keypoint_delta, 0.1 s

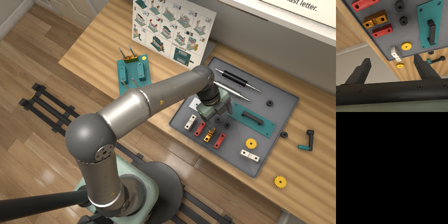R 92 776 200, 32 87 -37, 76 0 65, 86. Base. Camera 958, -13 95 29, 99 14 0

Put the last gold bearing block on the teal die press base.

R478549481523502508496502519
